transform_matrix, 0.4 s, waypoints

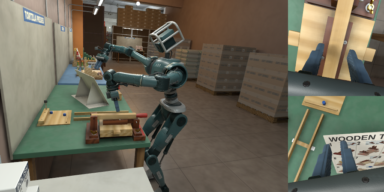R 559 -211 1138, 48 30 -82, 53 -85 0, 18. L 463 311 976, -24 1 -97, 4 100 -1, 44. Base. Camera 649 1372 1387, -30 -91 -29, -95 29 8
right matrix: 0.697 0.532 0.481 0.559 0.438 -0.847 0.302 -0.211 0.568 0.000 -0.823 1.138; gripper: 0.018
left matrix: -0.969 0.044 -0.243 0.463 0.044 0.999 0.006 0.311 0.243 -0.005 -0.970 0.976; gripper: 0.044
base: 0.000 0.000 0.000

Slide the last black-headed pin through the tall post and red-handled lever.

left matrix: -0.969 0.045 -0.243 0.463 0.045 0.999 0.006 0.311 0.243 -0.005 -0.970 0.976
base: 0.001 -0.002 0.037
